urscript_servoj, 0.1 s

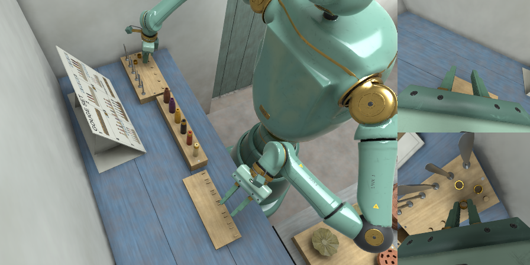R joints 27 77 -49 87 88 -61 -132, 404 -551 823, 19 -7 -98, -35 -94 0, 18. L joints 45 55 -72 138 37 -113 -54, 438 246 964, 78 19 -60, 25 -97 1, 36. Torso joints 360. Base. Camera 688 425 1814, -28 -45 -85, -89 45 6
servoj([0.4729, 1.3478, -0.8498, 1.5179, 1.5370, -1.0723, -2.3076]) # right
rq_move(213) # right
servoj([0.7820, 0.9663, -1.2525, 2.4146, 0.6451, -1.9806, -0.9442]) # left
rq_move(172) # left
set_torso([0.360])
set_base([0.000, 0.000, 0.0000])

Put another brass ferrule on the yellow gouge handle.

servoj([0.4916, 1.3893, -0.8435, 1.6384, 1.5335, -1.1366, -2.1911]) # right
rq_move(255) # right
servoj([0.7820, 0.9675, -1.2527, 2.4144, 0.6442, -1.9784, -0.9447]) # left
set_base([0.000, 0.000, 0.0001])
